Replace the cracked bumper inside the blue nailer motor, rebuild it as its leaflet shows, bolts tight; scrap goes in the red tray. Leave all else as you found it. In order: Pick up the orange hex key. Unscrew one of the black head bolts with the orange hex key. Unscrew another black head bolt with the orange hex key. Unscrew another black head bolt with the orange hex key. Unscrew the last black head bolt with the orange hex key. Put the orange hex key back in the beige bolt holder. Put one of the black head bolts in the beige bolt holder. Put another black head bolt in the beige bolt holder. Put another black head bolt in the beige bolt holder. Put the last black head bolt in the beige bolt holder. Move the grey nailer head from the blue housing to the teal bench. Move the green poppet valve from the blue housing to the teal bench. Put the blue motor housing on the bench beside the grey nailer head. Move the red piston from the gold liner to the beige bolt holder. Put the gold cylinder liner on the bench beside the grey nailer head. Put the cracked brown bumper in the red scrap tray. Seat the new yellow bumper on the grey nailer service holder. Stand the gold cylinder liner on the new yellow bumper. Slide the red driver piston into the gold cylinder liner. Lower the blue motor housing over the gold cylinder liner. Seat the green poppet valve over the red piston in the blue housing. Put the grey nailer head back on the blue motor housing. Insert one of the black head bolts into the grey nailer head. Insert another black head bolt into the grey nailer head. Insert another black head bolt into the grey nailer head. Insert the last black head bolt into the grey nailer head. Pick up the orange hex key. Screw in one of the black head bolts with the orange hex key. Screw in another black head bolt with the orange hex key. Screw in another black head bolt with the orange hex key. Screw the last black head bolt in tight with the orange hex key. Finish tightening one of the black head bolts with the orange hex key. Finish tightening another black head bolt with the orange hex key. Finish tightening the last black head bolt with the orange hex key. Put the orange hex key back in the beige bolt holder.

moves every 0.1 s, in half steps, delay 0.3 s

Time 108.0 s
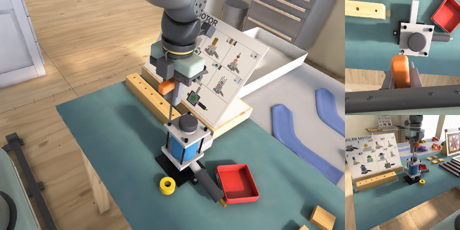C545 R510599359500600500566500425019e452500302

R502500502500616500500
R502500504500616500500
R500500502500616500500
R502500502500618500500e496500506
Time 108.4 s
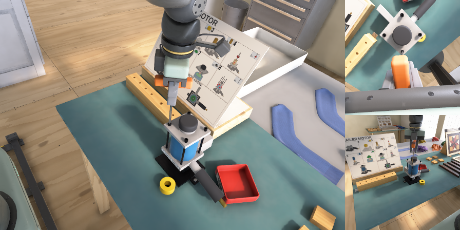C545 R510599359500600500484500401019e449500305

R502500500500618500500
R504500500498616500500
R500500500498608500500
R500506500500566498500
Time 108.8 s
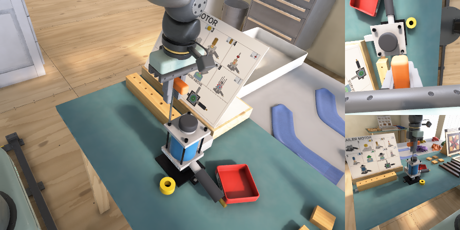C545 R510599360500600500413500450019e448500308

R500510500500524498500
R500506500500504500500
hold
hold
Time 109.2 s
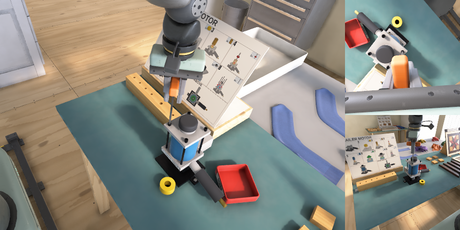C545 R511600360500600500401500510019e447500310

R500502500500450500500
R498502500500402500500
R498502500500386500500
R498502498500384500500
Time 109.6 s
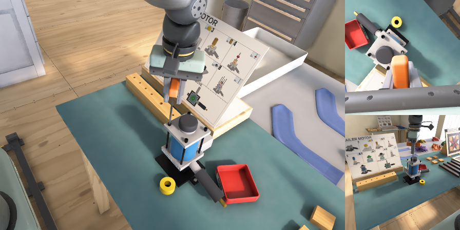C545 R511600360500600500400500506019e447500310

R498502498500382500500e512502484
R500502498500382500500
R500502498500382500500
R500502498500382500500
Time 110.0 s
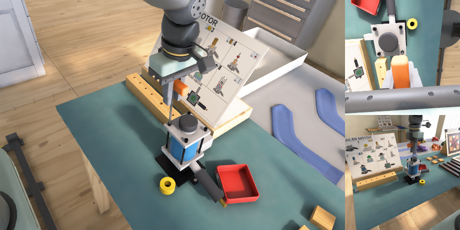C545 R510600359500600500430500429019e448500308

R500502498500382500500
R502502498500382500500
R502502498500384500500
R502502498500384500500e516504482
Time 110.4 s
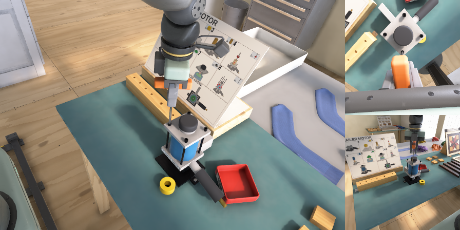C545 R510600359500600500511500401019e450500305

R502502500500382500500
R502502500500382500500
R502502500500382500500
R502502500502384500500e519508477
